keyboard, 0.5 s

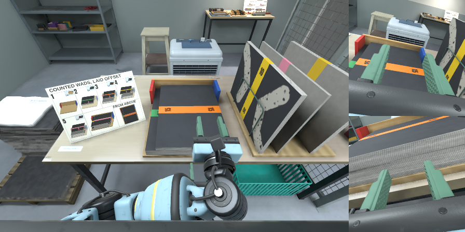R 104 608 304, 0 -1 100, 100 1 0, 50. L 103 319 301, 1 -1 100, 100 0 -1, 50. Base. Head 0 45. Camera 674, 0 70 71, 100 0 0

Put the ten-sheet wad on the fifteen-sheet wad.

B 5 -52 0.1
